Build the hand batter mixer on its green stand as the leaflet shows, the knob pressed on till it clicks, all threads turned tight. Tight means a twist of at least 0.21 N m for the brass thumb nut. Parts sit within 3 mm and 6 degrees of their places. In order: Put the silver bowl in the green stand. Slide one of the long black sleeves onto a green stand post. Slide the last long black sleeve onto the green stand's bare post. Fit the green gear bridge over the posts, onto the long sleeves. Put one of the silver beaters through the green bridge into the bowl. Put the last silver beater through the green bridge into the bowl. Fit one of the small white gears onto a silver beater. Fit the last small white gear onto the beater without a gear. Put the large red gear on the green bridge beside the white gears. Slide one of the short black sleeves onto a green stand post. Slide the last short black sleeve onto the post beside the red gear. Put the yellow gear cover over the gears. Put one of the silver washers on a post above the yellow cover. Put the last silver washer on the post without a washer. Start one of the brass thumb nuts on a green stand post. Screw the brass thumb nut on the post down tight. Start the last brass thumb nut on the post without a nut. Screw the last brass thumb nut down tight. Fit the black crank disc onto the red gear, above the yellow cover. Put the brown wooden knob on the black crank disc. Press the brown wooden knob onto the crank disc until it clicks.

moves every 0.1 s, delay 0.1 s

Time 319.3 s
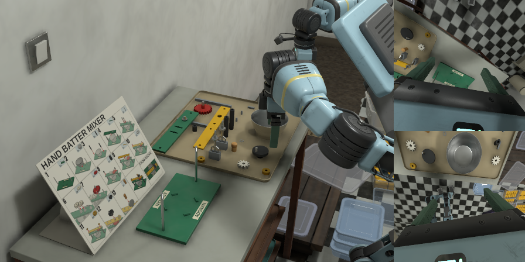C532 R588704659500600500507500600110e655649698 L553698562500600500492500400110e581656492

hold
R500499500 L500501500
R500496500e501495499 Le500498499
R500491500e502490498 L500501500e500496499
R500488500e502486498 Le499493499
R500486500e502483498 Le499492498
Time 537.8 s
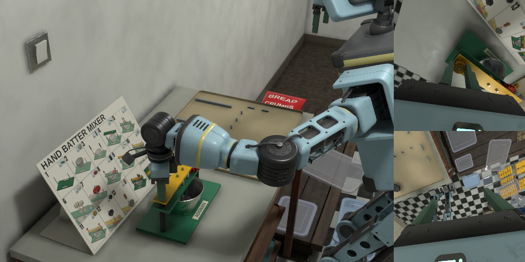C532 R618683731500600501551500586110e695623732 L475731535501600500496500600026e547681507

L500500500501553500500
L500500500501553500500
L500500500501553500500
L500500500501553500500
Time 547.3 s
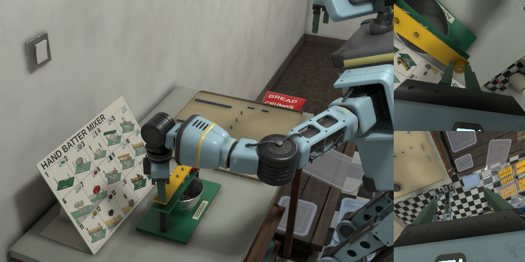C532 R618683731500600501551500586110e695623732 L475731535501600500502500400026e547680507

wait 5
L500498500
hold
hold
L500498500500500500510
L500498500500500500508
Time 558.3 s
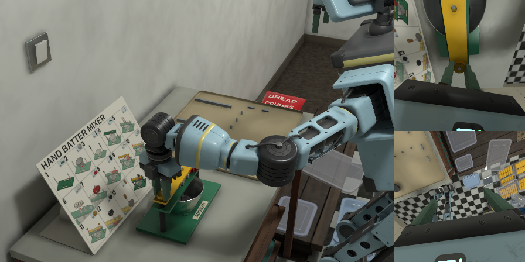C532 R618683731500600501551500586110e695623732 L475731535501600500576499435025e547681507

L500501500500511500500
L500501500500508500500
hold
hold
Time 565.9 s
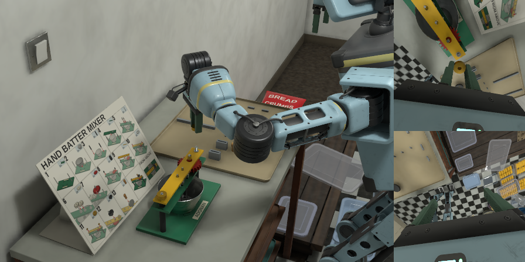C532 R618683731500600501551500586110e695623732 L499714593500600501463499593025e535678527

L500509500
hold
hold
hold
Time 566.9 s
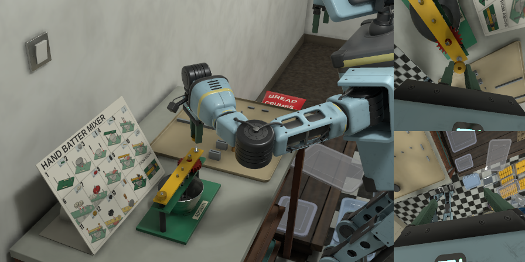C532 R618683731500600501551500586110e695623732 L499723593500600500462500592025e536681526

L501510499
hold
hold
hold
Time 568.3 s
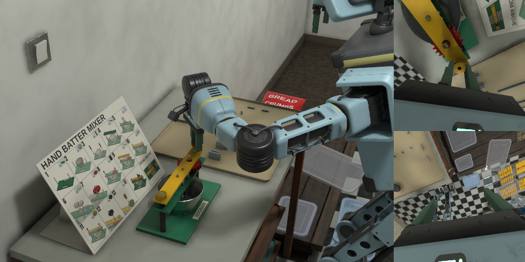C532 R618683731500600501551500586110e695623732 L500730593500600500462500592025e536684525

L500504500
L500500500
hold
hold
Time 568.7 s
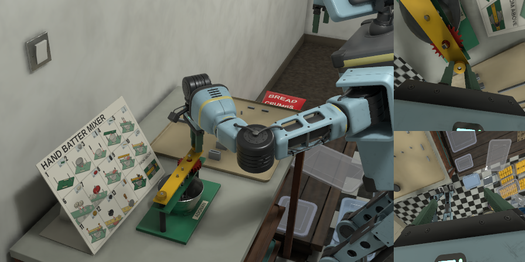C532 R618683731500600501551500586110e695623732 L500731593500600500462500592025e536685525

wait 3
L500500500500500500507
hold
L500501500500501500500
L500501500500509500500
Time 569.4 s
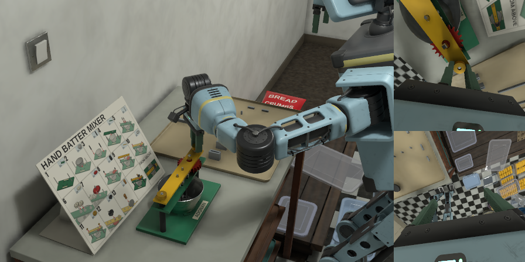C532 R618683731500600501551500586110e695623732 L500731593500600500462500592026e536685525

L500501500500521500500
L500501500500535500500
L500501500500546500500
L500501500500551500500
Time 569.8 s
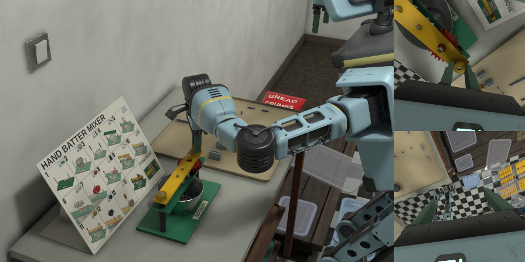C532 R618683731500600501551500586110e695623732 L500731593500600500490500600026e536684525

L500501500500552500500
L500501500500552500500
L500500501500553500500
L500500501500553500500e500496499
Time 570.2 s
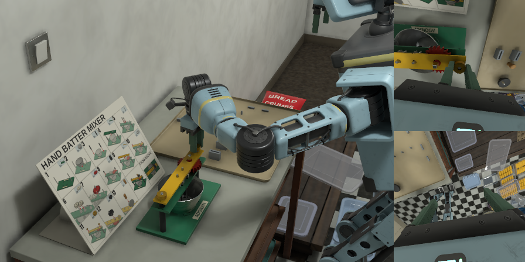C532 R618683731500600501551500586110e695623732 L500731592500600500562500579026e536684525

L500500501501552500500
L501500501501552500500
L501500501500553500500
L501500501500553499500
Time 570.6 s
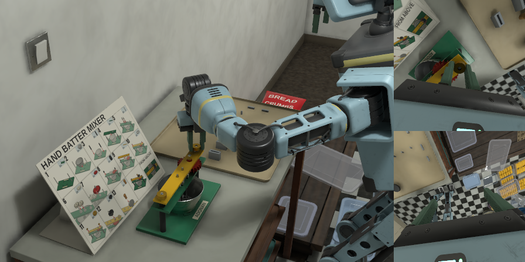C532 R618683731500600501551500586110e695623732 L499731592499600500599501513026e536683525

L501500501500552499500
L501500501500552499500
L502500501500552500500e499496500
L502500501500552500500
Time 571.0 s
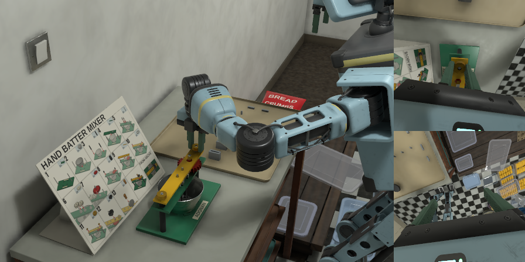C532 R618683731500600501551500586110e695623732 L499731592499600500585500448026e536683525

L502500501500553499500
L502500501500553499500
L502500501500552499500
L502500500500552499500
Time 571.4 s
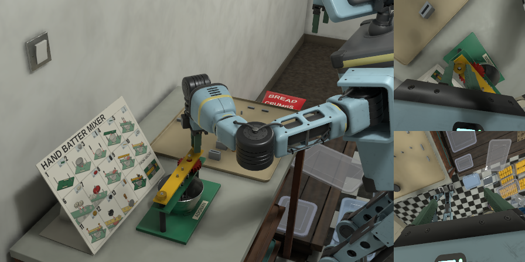C532 R618683731500600501551500586110e695623732 L499731593499600500515500401026e536682525

L502500500500551499500
L502500500500543499500e500496500
L502500500500532499500
L502500500500518500500
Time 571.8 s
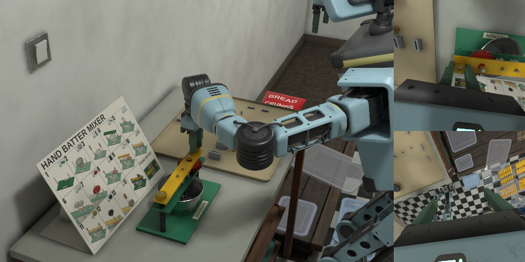C532 R618683731500600501551500586110e695623732 L499731593499600500446500416026e536681525

hold
hold
L500500500500500500500
hold
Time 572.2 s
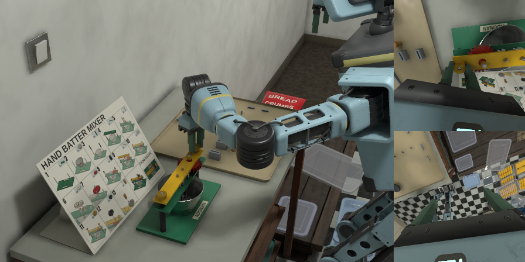C532 R618683731500600501551500586110e695623732 L499731593499600500433500426026e536681524

hold
hold
L501500500500500500510
L501500500500500500508
hold
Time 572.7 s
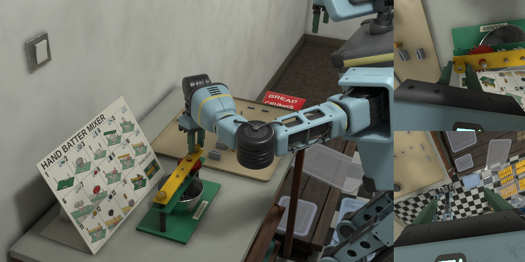C532 R618683731500600501551500586110e695623732 L499731593499600500433500426036e536681525

hold
L499500500500499500500
L500500500500491500500
L501500500500481499500
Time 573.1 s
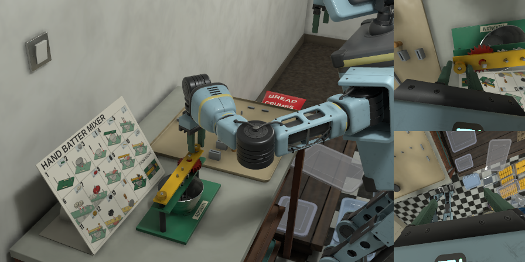C532 R618683731500600501551500586110e695623732 L499731593499600500433500426034e536681525

L501500499500468499500
L501500499500456500500
L500500500499449500500
L500500500500447500500
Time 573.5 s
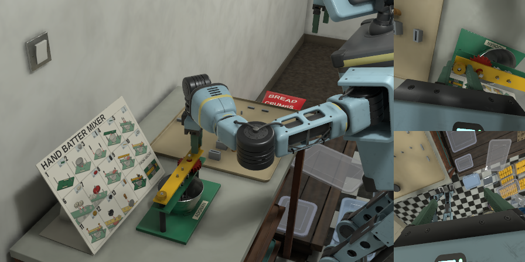C532 R618683731500600501551500586110e695623732 L500731592500600500482500402034e536682524

L500500500500447500500
L500500500500447500500
L500500501500448500500e500498500
L500500500500448500500
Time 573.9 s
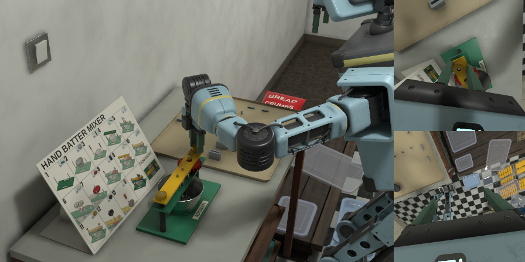C532 R618683731500600501551500586110e695623732 L500731593500600500557500418034e536683525

L500499500500447500500
L500501500500447500500
L500500500500447500500
L500500500500447500500
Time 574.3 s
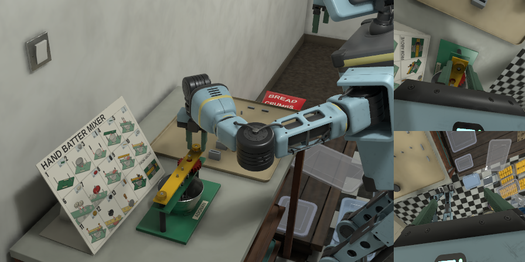C532 R618683731500600501551500586110e695622732 L500731593500600500598500482034e536683525

L500500500500447500500
L500500500500447500500
L500500500500448500500
L500500500500447500500e500499499
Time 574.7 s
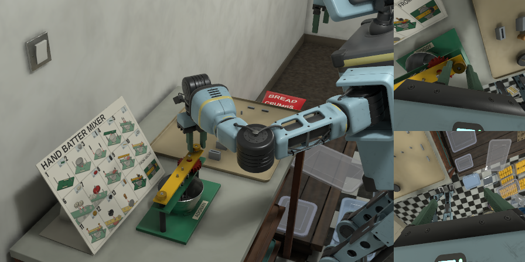C532 R618683731500600501551500586110e695622732 L500731593500600500582500557034e536684525

L500500500499447500500
L500500500499447500500
L500500500500447500500
L500500500500448500500
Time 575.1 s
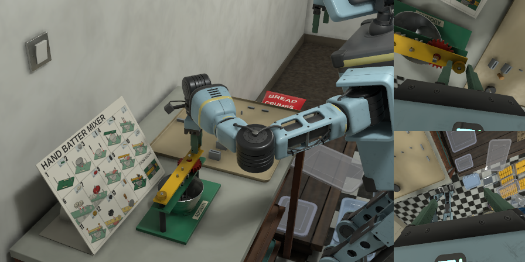C532 R618683731500600501551500586110e695623732 L500731593500600500518500598034e536684525

L500500500500448500500
L500500500500447500500
L500500500500447500500e500499500
L500500500500447500500
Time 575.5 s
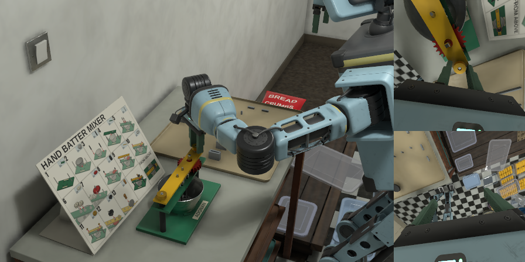C532 R618683731500600501551500586110e695623732 L499731593500600500443500582034e536686525

L500500500500447500500
L500500500500448500500
L500500500500455500500
L501500500499466500500
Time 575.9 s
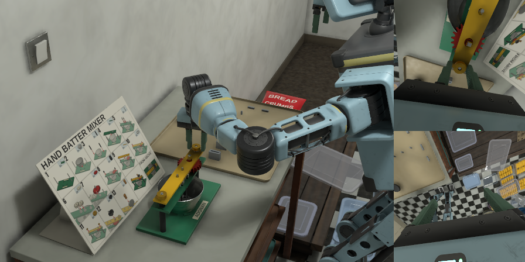C532 R618683731500600501551500586110e695623732 L499731593500600500402500520034e536686525

L500500500499480500500
L500501500500492500500
hold
hold
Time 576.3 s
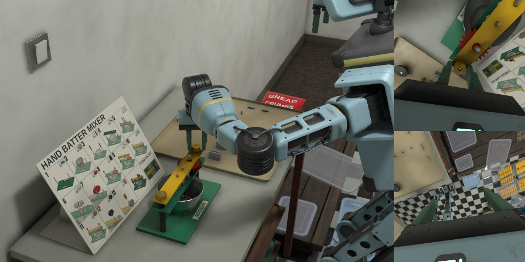C532 R618683731500600501551500586110e695623732 L500731593500600500400500494034e536687526

L500500500500500500489
hold
hold
hold
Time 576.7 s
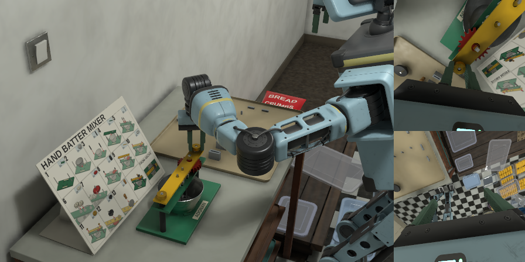C532 R618683731500600501551500586110e695623732 L499731593499600500400499494026e537687525

hold
L501500500500508499496
L501500500500519499500
L501500500500533500500
L501500500500545500500
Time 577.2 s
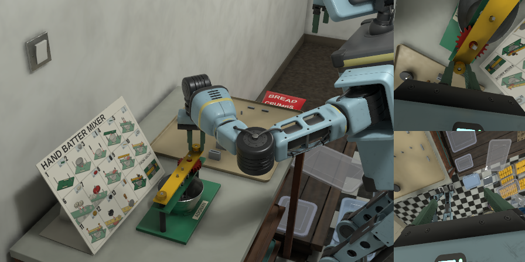C532 R618683731500600501551500586110e695623732 L499731593500600500400500507026e536687526

L501500500500552500500e499495499
L501500500500553500500
L501500500500553500500
L501500500500553500500
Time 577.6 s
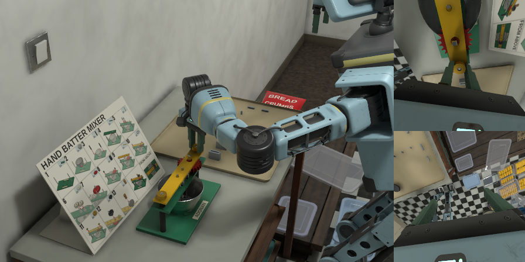C532 R618683731500600501551500586110e695623732 L499731593499600500436500577026e536685525

L501500500500553500500
L501500500500553500500
L501500500500553500500
L501500500500554500500e500495499
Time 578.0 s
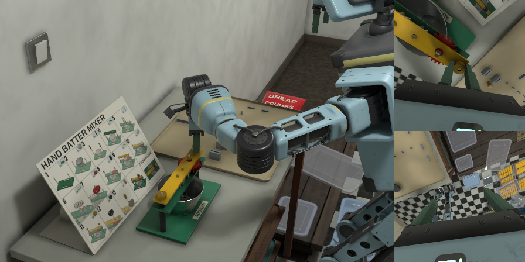C532 R618683731500600501551500586110e695623732 L499731593499600500509500600026e536685525

L501500500500554500500
L501500500500553500500
L501500500500553500500
L501500500500553500500
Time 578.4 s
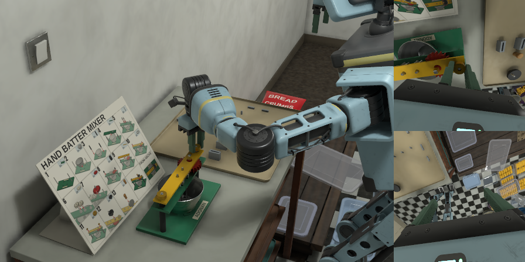C532 R618683731500600501551500586110e695623732 L499731593500600500577500564026e536684525

L501500500500553500500
L501499500500553500500
L501499500500553500500
L501499500500554500500
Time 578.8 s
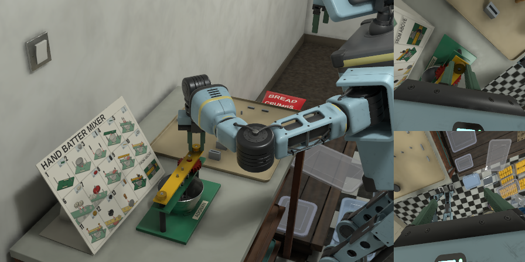C532 R618683731500600501551500586110e695623732 L499731593500600500600500501026e536684525

L501499500500553500500e499495500
L501499500500553500500
L501499500500553500500
L501499500500553500500
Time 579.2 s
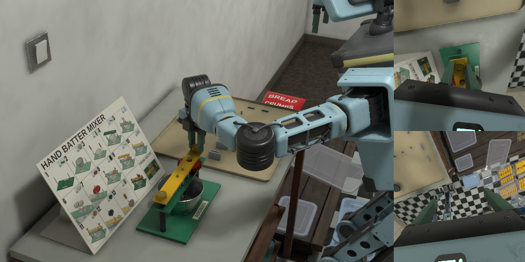C532 R618683731500600501551500586110e695623732 L499731593500600500564500423026e536682525

L501499500500553500500
L501499500500553500500
L501499500500553500500
L501499500500553500500
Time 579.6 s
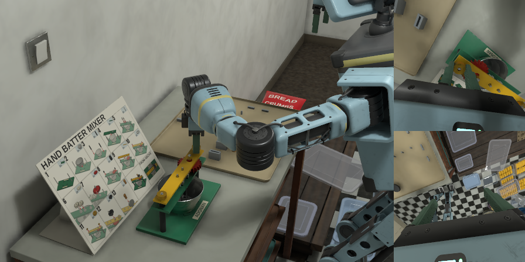C532 R618683731500600501551500586110e695623732 L499731593500600500490500400026e536682525

L501499500500545500500e500496500
L501499500500535500500
L501499500500521500500
L501499500500508500500
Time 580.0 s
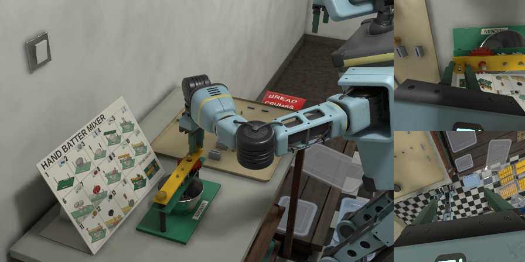C532 R618683731500600501551500586110e695622732 L499731593500600500436500423026e536681525

hold
hold
L501499500500500500510
L501499500500500500508
hold
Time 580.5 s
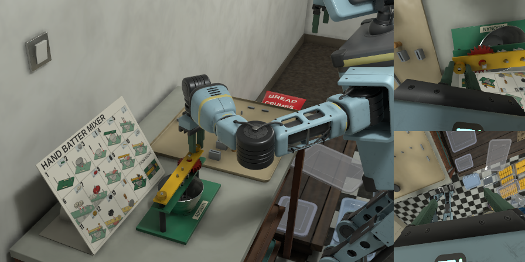C532 R618683731500600501551500586110e695622732 L499731593500600500433500426029e536681525

hold
L500500500500496500500
L500500500500487500500
L500500500500475500500
